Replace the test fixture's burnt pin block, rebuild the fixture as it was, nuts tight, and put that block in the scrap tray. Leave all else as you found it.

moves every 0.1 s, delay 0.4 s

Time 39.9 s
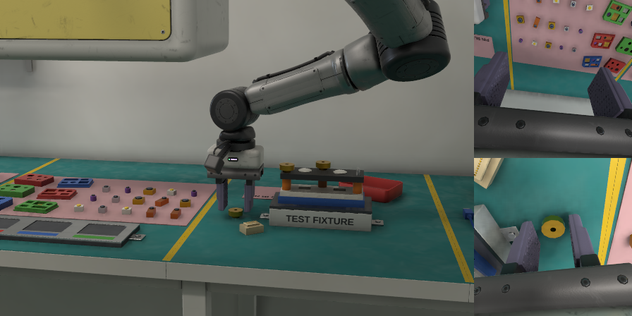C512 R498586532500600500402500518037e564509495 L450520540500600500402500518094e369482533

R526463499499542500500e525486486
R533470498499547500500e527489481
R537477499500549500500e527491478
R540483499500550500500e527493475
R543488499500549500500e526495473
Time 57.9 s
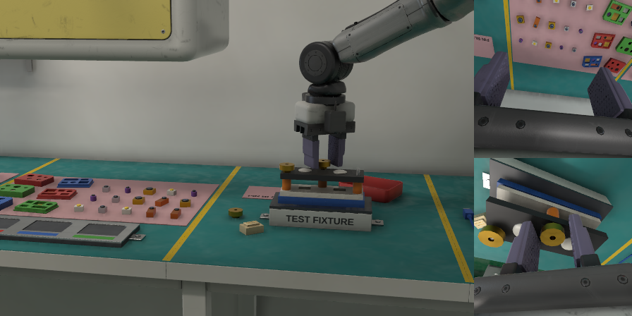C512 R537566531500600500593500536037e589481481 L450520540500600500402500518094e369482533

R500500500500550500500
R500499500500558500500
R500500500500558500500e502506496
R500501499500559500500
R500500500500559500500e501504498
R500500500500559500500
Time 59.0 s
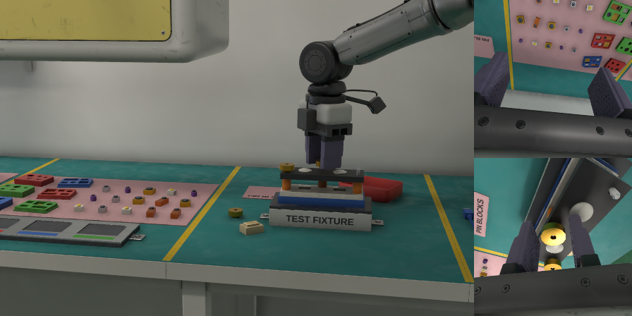C512 R537566531500600500534500406037e590485479 L450520540500600500402500518094e369482533

R500500500499559500500e501506497
R500500500499558500500
R500500500500558500500
R500500500500559500500e501507496
R500501499500559500500
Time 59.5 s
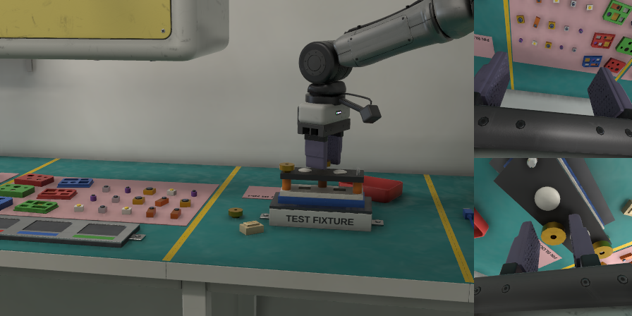C512 R537566531500600500430500429037e590489477 L450520540500600500402500518094e369482533

R500500500500559500500e501504497
R500500500500558500500
R500500501500558500500
R500500500500559500500
R500500500500559500500e500506497
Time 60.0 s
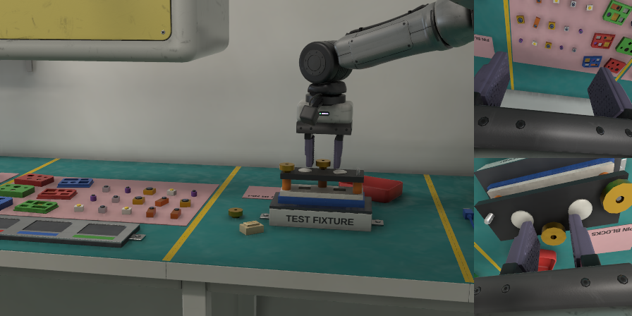C512 R537566531500600500409500541037e591494475 L450520540500600500402500518094e369482533

R500500500500558500500
R500500500500554500478
R500501499500534500500
R500500500500512500500
R500499500500502500500
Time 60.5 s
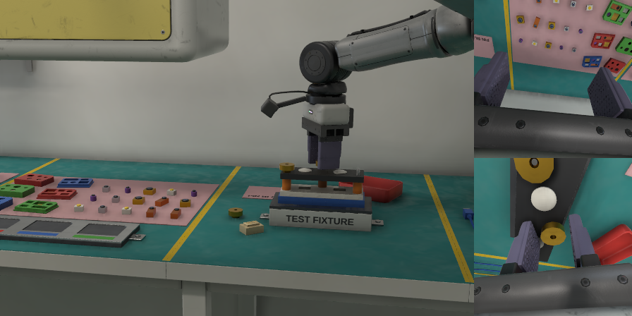C512 R537566531500600500496500600037e591498473 L450520540500600500402500518094e369482533

R500500500500496500500
R500500500500475500500e500494503
R500500500500453500500
R500500500500443500500
R500500500500442500500e500492504
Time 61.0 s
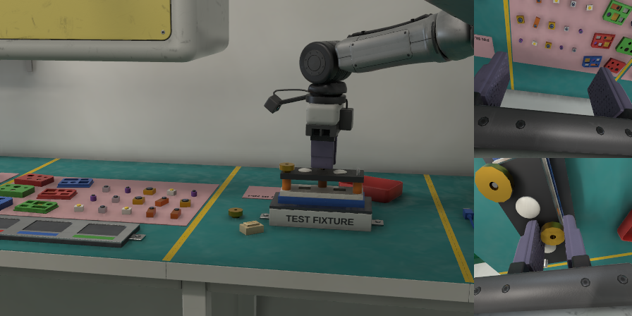C512 R537566531500600500526500596025e591499472 L450520540500600500402500518094e369482533

R500500500500441500500
R500500500500442500500
R500500500500442500500e500492504
R500500500500441500500
R500500499500441500500
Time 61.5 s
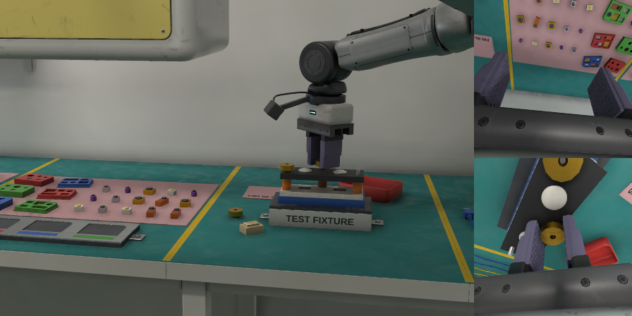C512 R537566531500600500440500580025e591496474 L450520540500600500402500518094e369482533

R500500499500441500500e500492503
R500500499500441500500
R501500500500442500500
R501500500500442500500e500492503
R501499500500441500500
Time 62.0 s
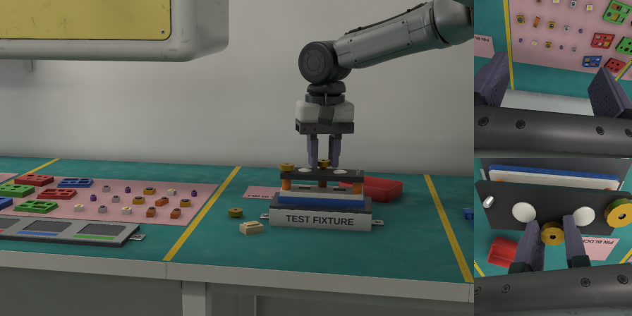C512 R537566531500600500402500481025e591492476 L450520540500600500402500518094e369482533

R501499500500442500500
R501499500500442500500e500491503
R501499500500441500500
R501499500500441500500
R501499500500442500500
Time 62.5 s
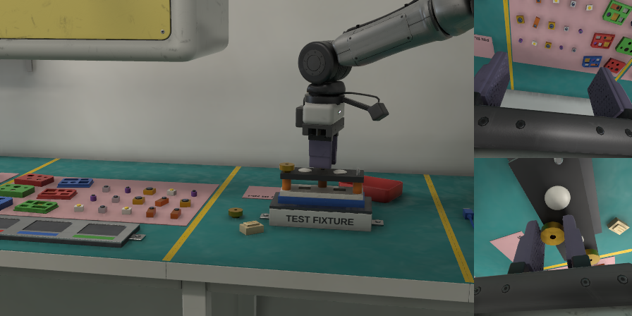C512 R537566531501600500474500404025e590488478 L450520540500600500402500518094e369482533

R501499500500442500500e498493504
R501499501500441500500
R501499501500441500500
R500499501501441500500e498493504
R500499501501445500512
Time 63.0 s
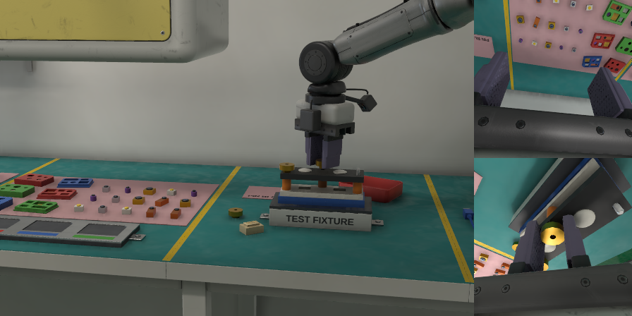C512 R537566531500600500581500442025e590484479 L450520540500600500402500518094e369482533

R500499501500466500500
R500499501500488500500
hold
hold
R500501499
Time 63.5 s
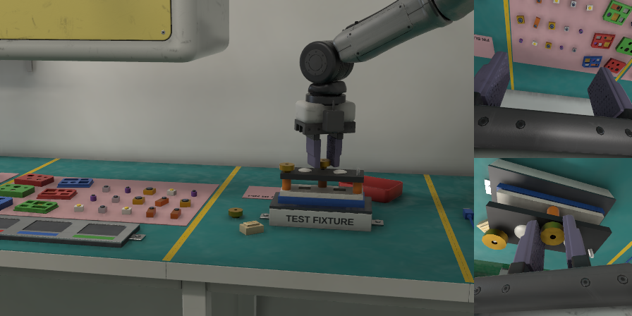C512 R537566531500600500594500534029e589481481 L450520540500600500402500518094e369482533

hold
hold
hold
R500500500500525500500
R500500500500550500500e501504498
R500500500500558500500
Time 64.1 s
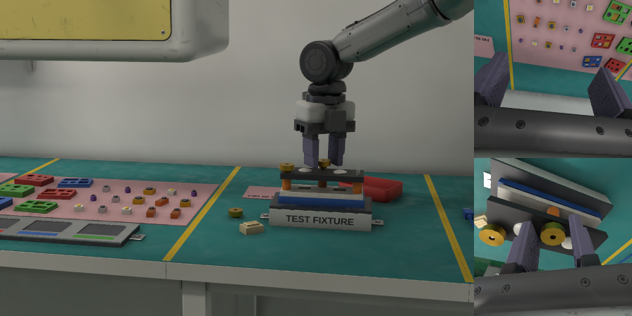C512 R537566531500600500594500535037e589481481 L450520540500600500402500518094e369482533

R500499500500559500500
R500500500500559500500e501506497
R500500500500558500500
R500500500500559500500
R500501500499559500500e501505498
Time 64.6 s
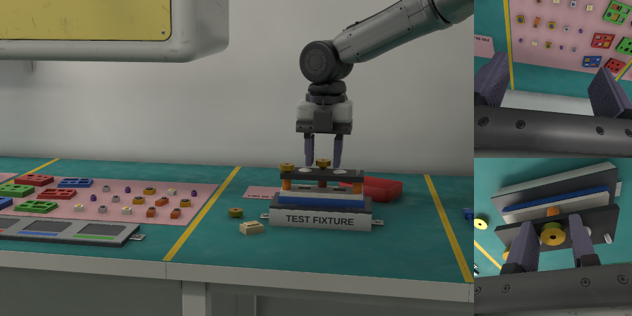C512 R537566531500600500590500456037e590484479 L450520540500600500402500518094e369482533

R500500500500559500500
R500500500500559500500
R500500500500558500500e501505497
R500500500500559500500
R500500500500558500500
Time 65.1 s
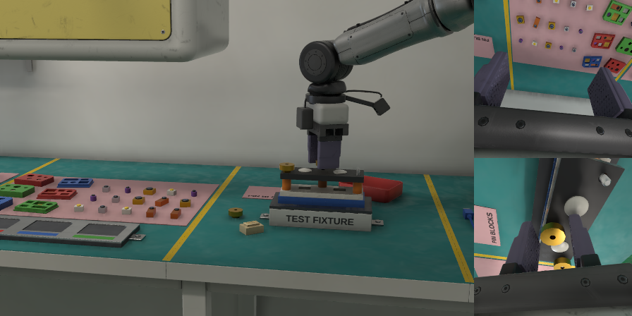C512 R537566531500600500512500401037e590486478 L450520540500600500402500518094e369482533

R500500500499559500500e501505497
R500500500500559500500
R500500501500558500500
R500501499500558500500
R500500500500559500500e501504497
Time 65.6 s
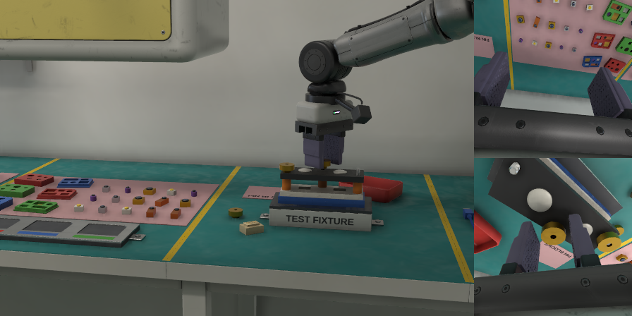C512 R537566531500600500416500445037e591490476 L450520540500600500402500518094e369482533

R500500500500559500500
R500499501500559500500
R500500500500558500500
R500501499500558500500e500506497
R500500499500559500500
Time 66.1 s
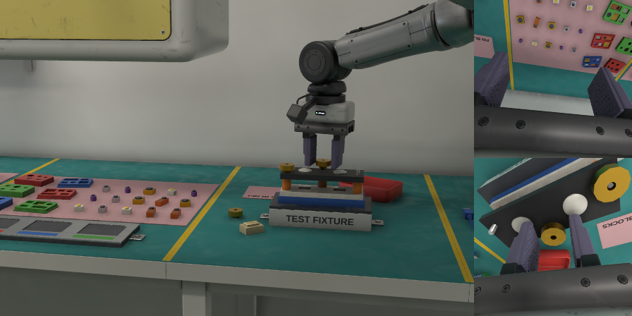C512 R537566531500600500420500560037e591494475 L450520540500600500402500518094e369482533

R500499500500554500478
R500500500500534500500
R500501500500512500500
R500500501500502500500
R500500500500496500500
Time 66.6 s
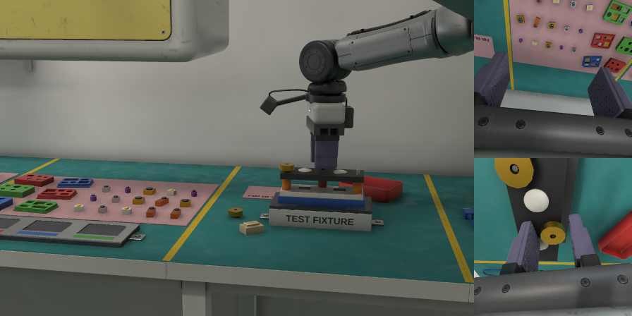C512 R537566531500600500516500599037e591498473 L450520540500600500402500518094e369482533

R500500500500475500500e501494502
R500500500500453500500
R500500500500443500500
R500500500500442500500e500491504
R500500500500442500500
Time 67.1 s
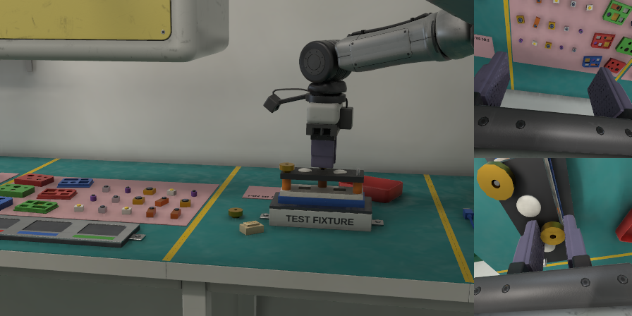C512 R537566531500600500520500598026e591499472 L450520540500600500402500518094e369482533

R500500500500441500500
R500500500500441500500e501492503
R500500500500441500500
R500500500500441500500
R500500500500441501500e500492503
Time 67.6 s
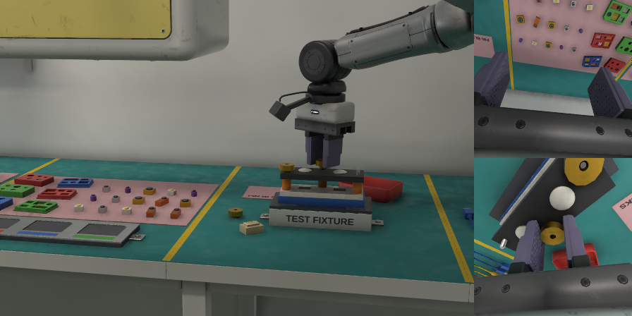C512 R537566531500600500424500565025e591495474 L450520540500600500402500518094e369482533

R500500500500442501500
R501500500500442500500
R501500500500441500500e500491503
R501500500500441500500
R501500500500441500500
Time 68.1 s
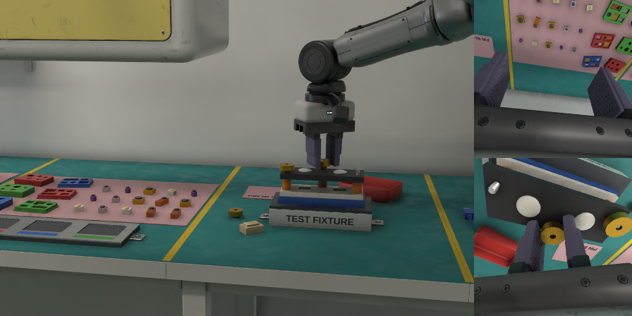C512 R537566531500600500409500460025e591491476 L450520540500600500402500518094e369482533

R501500500500442500500
R501500500500442500500e499494503
R501500500500441500500
R501500500500441500500
R500500500500441500500e499493503
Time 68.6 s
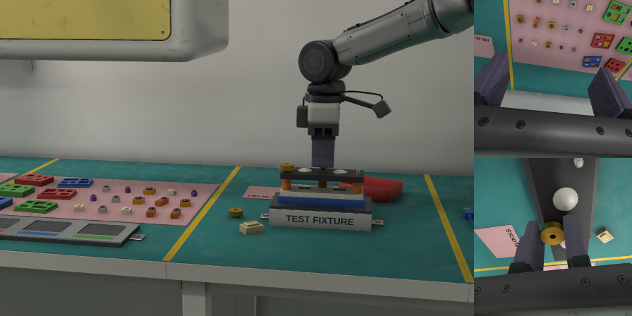C512 R537566531500600500496500400025e590487478 L450520540500600500402500518094e369482533

R500500500500442500500
R500500501500442500500e498493504
R500499500500441500500
R500499500500445500500
R500499500500466500500
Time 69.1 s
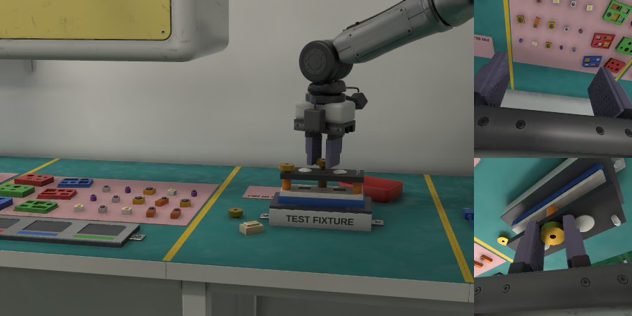C512 R537566531500600500592500462025e590483480 L450520540500600500402500518094e369482533

R500497501
R500496500500498501500
R500497500
R500498500e499496502
hold
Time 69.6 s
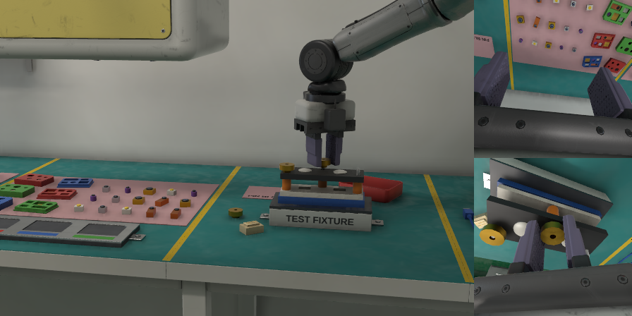C512 R537565531500600500594500535025e589481481 L450520540500600500402500518094e369482533

hold
hold
R500493500
R500486500
R500479501500502500500
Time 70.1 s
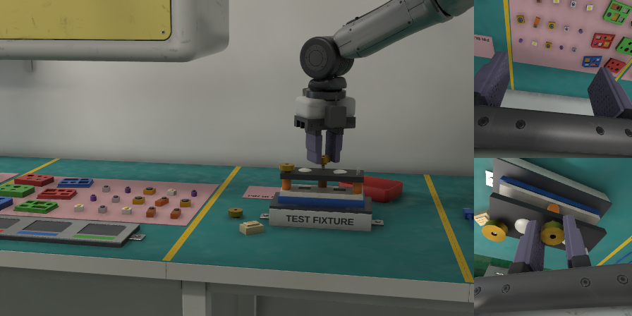C512 R537564531499600500594501535025e589480481 L450520540500600500402500518094e369482533

R499476500500505500500
R493480502500513500500
R486488504500522500500
R478498507500535500500
R474505508500546500500e484506519
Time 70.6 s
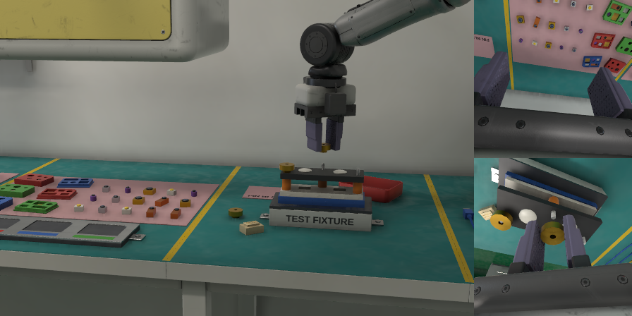C512 R537556531499600500595500532025e591476479 L450520540500600500402500518094e369482533

R476509507499551500500e483507519
R479510507500552500500
R482511506500553500500
R482512505500554500500
R483512505500554500500e487514510
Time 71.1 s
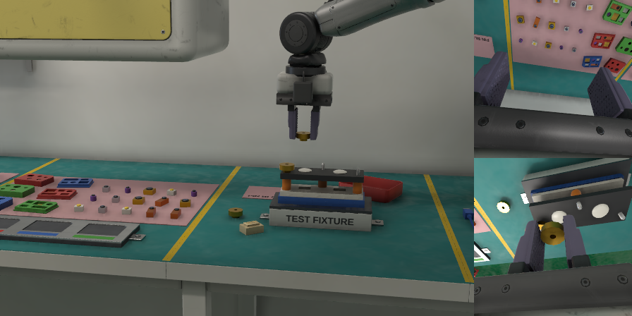C512 R527554534500600500596500472025e587477485 L450520540500600500402500518094e369482533

R484511505500554500500e487511510
R485512504500554500500
R485513504500553500500
R485513504500553500500
R484514505500554500500e487516506
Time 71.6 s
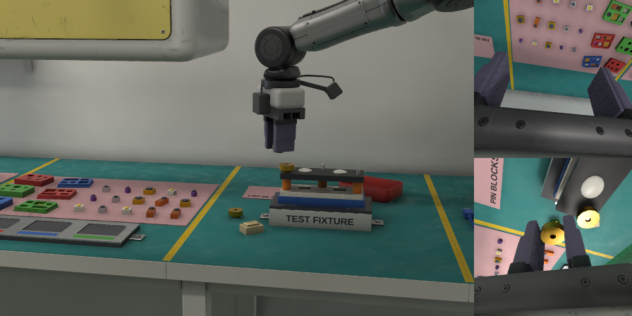C512 R517561537500600500527500404025e579484491 L450520540500600500402500518094e369482533

R485515505500554500500e486516506
R484517505500554500500e485519505
R484521504500554500500e484522504
R484524504500552500500e483524503
R487527504500543500500e484524501
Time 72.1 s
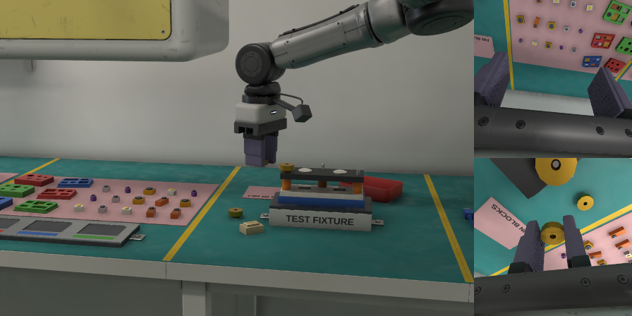C512 R509568540500600500432500426025e572493495 L450520540500600500402500518094e369482533

R491529503500532500500e486522499
R495526501501518500500
R499520500
R501513500
R500508500500500500512
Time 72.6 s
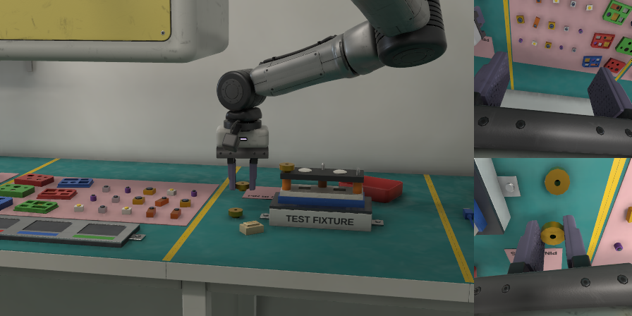C512 R501581542500600499400500508025e563505497 L450520540500600500402500518094e369482533

hold
hold
hold
hold
hold
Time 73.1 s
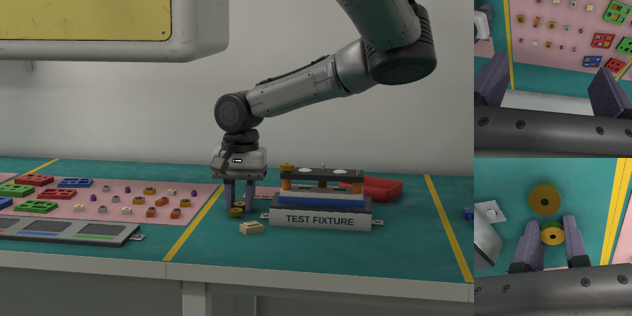C512 R500590542500600500402500518025e559511496 L450520540500600500402500518094e369482533

hold
hold
R500493500
R500485500
R501477501
R502471500499502500500
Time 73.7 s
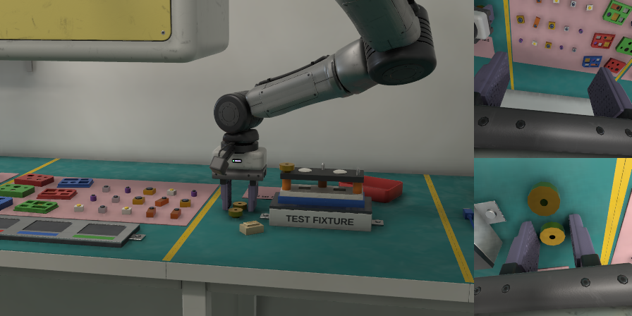C512 R500590542500600500402500518037e559511496 L450520540500600500402500518094e369482533

R505466497500510500500e513482500
R508465493500520500500e517483496
R515467489500534500500e523487489
R520469485499546500500e526491484
R522471483499551500500e526494481
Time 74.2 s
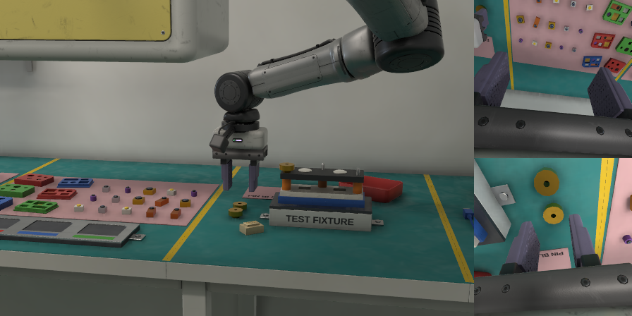C512 R500578542500600500402500521037e562507497 L450520540500600500402500518094e369482533

R523475483500551500500e525494480
R524479482500547500500e525494478
R525483482500541500500e524495477
R521493484499530500500
R515504488499518500500
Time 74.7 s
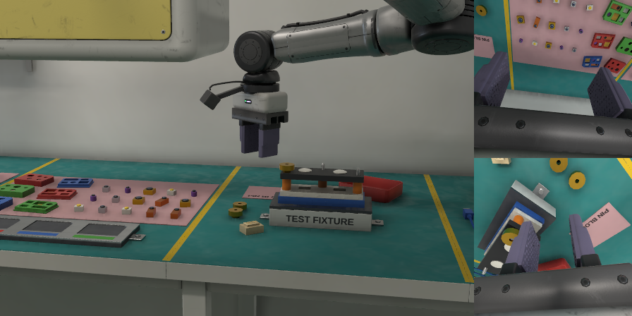C512 R510561535500600500444500583037e575500490 L450520540500600500402500518094e369482533

R507516494500509500500
R502524499500504500500
R500524500
R500518500
R500512500
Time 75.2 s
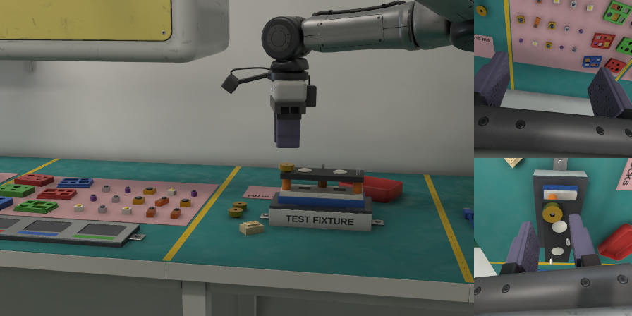C512 R521558527500600500500500600037e586500479 L450520540500600500402500518094e369482533

R500506500
R500502500
hold
hold
hold
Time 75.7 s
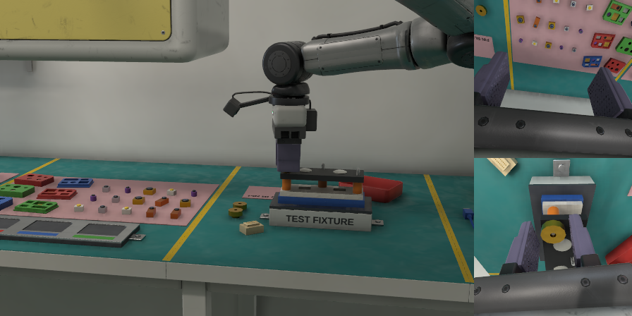C512 R521567527500600500501500600037e585504478 L450520540500600500402500518094e369482533

R500500501500500500478
hold
hold
hold
hold
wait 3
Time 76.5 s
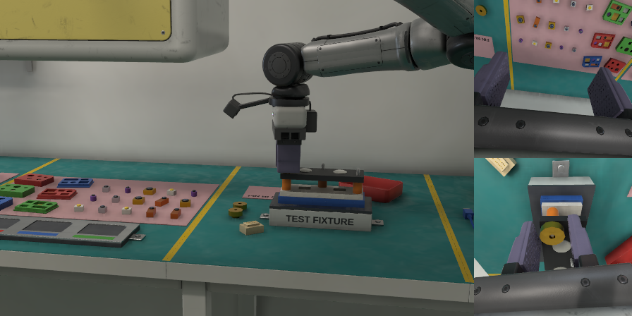C512 R521567527500600500501500600027e585504478 L450520540500600500402500518094e369482533

R500500500500496500500
R500500500501475500500e500493503
R500500500501453500500
R500500500500444500500
R500500500500442500500e500489506
R500500500500441500500
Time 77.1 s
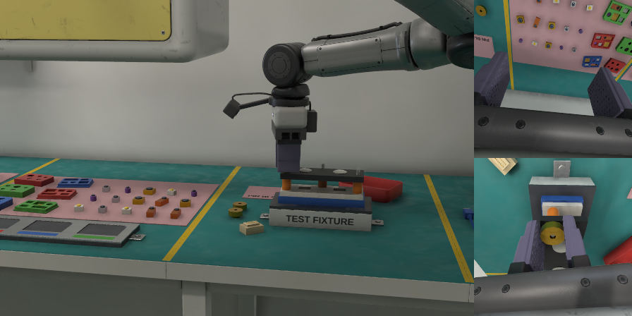C512 R521567527500600500493500600025e585504478 L450520540500600500402500518094e369482533

R500500499500441500500
R500500499500441500500e500488506
R500500499500441500500
R500500499500441500500
R501500499500441500500e500489504
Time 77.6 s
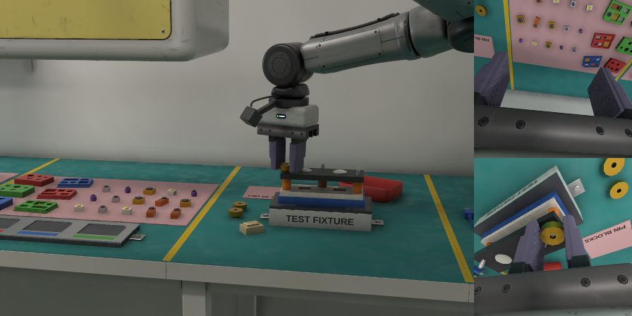C512 R521567527500600500409500542025e585498481 L450520540500600500402500518094e369482533

R501500499500441500500
R501500499500442500500
R501500499500441500500e500488504
R501500500500441500500
R502500500500442500500
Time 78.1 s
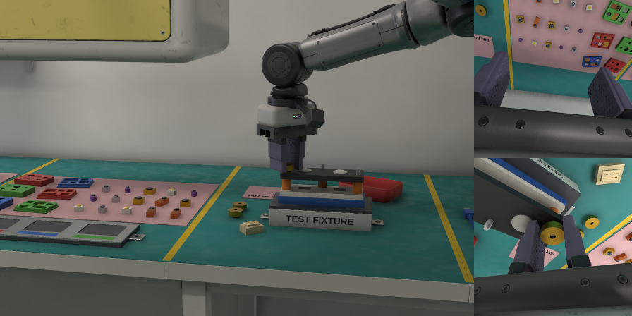C512 R520567527500600500422500437025e584493484 L450520540500600500402500518094e369482533

R502500500500442500500
R502500500500441500500e498489505
R502500501500441500500
R501500501501441500500
R501500501501441500500e497489505
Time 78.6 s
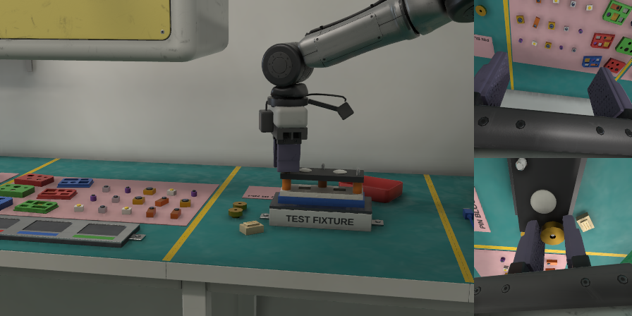C512 R520567527500600500521500402025e583487486 L450520540500600500402500518094e369482533

R501500501501442500500
R501500501501442500500
R501500501501441500500
R500500501501445500512
R500500501500466500500e498493503
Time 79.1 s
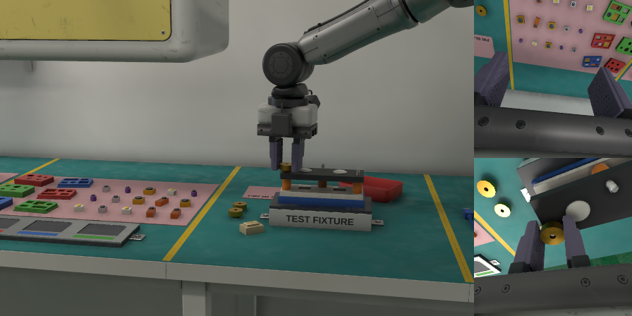C512 R521567526500600500599500487025e582481489 L450520540500600500402500518094e369482533

R500500501500488500500
hold
hold
hold
hold
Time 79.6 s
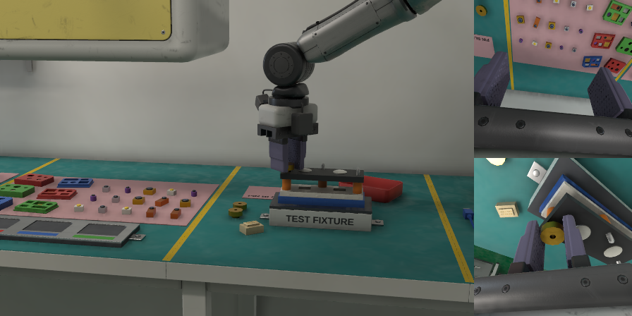C512 R521567526500600500581500558025e581478491 L450520540500600500402500518094e369482533

hold
R500500500500523500500
R500500500500546500500
R500500500500554500500
R500500500500554500500e502506497
R500500500500554500500
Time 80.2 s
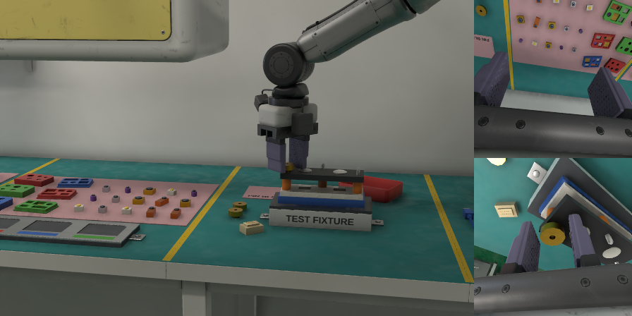C512 R521567527500600500584500555037e581478491 L450520540500600500402500518094e369482533

R500500500500554500500
R500501500500555500500
R500500500500555500500e502506497
R500500500500555500500
R500499500500554500500
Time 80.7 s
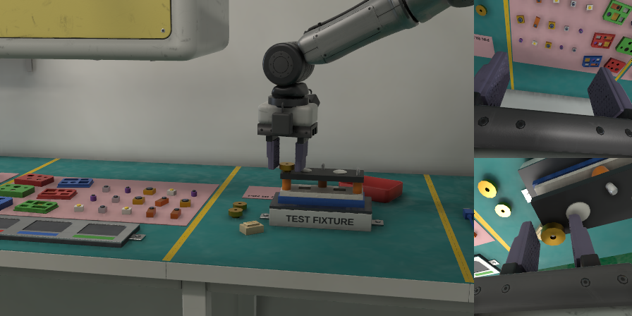C512 R521567527500600500586500449037e583483488 L450520540500600500402500518094e369482533

R500500500499554500500
R500500500500554500500
R500500500500554500500e501506497
R500500500500554500500
R500500500500554500500
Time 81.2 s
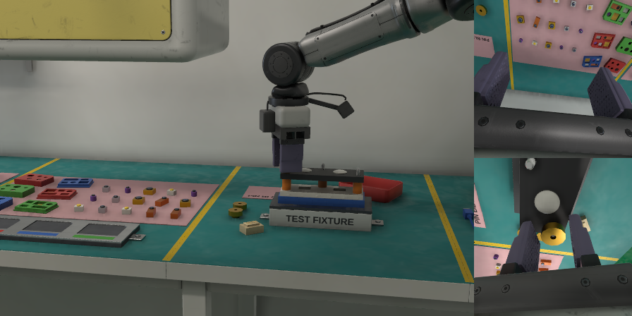C512 R521567527500600500510500400037e584487486 L450520540500600500402500518094e369482533

R500501499500554500500
R500501500500554500500e501508496
R500500500500554500500
R500499500500554500500
R500500500500555500500e500509496
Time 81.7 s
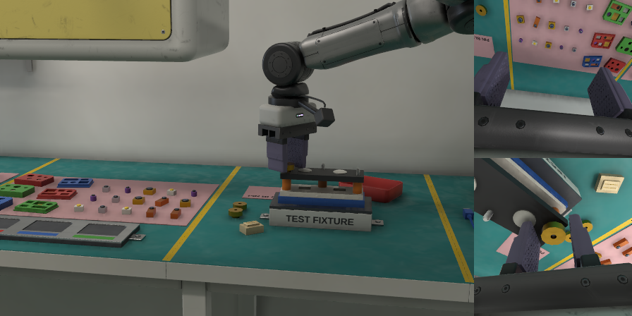C512 R521567527500600500414500449037e585493483 L450520540500600500402500518094e369482533

R500501500500555500500
R500500500500554500500
R500500500500554500500e501508495
R500500500500554500500
R500500501500554500500
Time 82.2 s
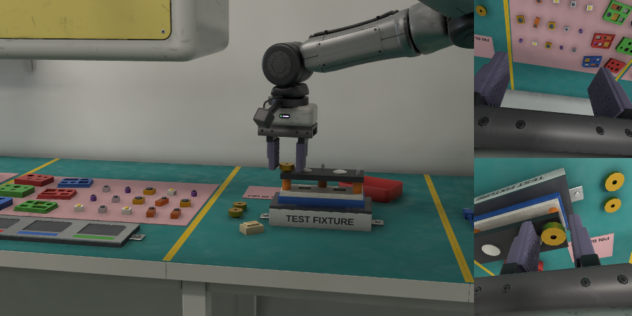C512 R521567527500600500412500548037e585498481 L450520540500600500402500518094e369482533

R500501500500551500478e500509496
R500500499500531500500
R500499500500511500500
hold
R500500500500495500500
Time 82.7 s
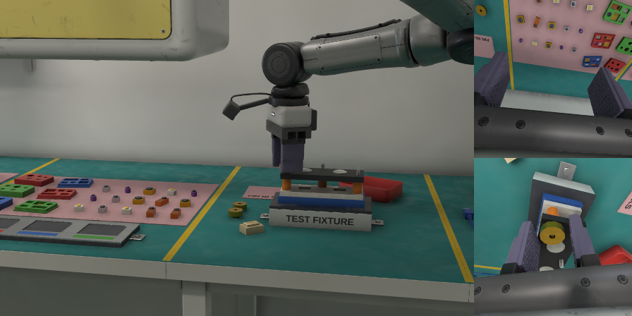C512 R521567527500600500495500600037e585503479 L450520540500600500402500518094e369482533

R500500500500475500500
R500500500500453500500
R500500500500443501500e501488505
R500500500500441501500
R500500500500442500500
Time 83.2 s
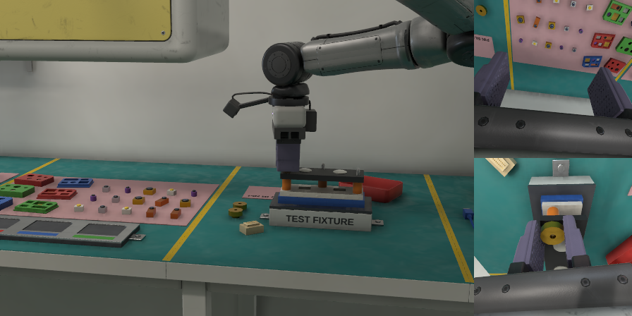C512 R521567527500600500496500600025e585503478 L450520540500600500402500518094e369482533

R500500500501442500500e500489505
R500500499501441500500
R500500499500441500500
R500500499500441500500e499490505
R501500499500441500500
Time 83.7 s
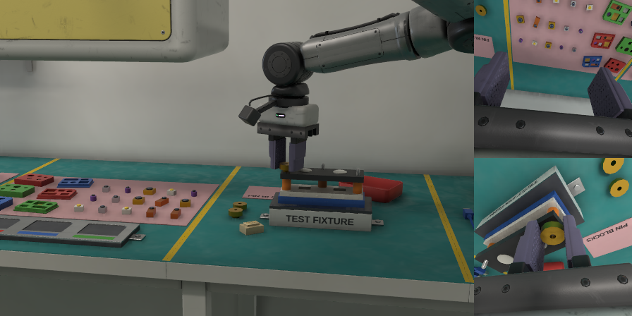C512 R521567527500600500406500535025e585497481 L450520540500600500402500518094e369482533

R501500499500441500500
R501500499500442500500e499488505
R501500500500442500500
R501500500500441500500
R501500500500441500500
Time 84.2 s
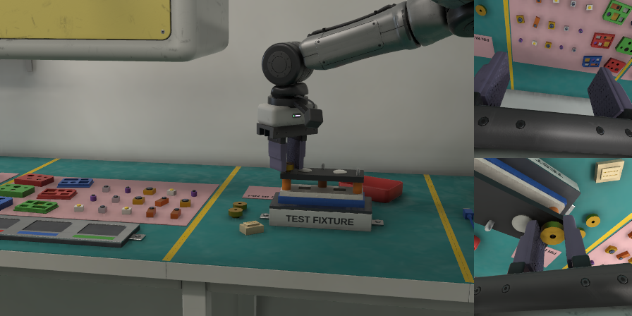C512 R520567527500600500420500440025e584493484 L450520540500600500402500518094e369482533

R502500500500441500500e498489505
R502500500500441500500
R501500501500442500500
R501500501501442500500e496490506
R501500501501442500500
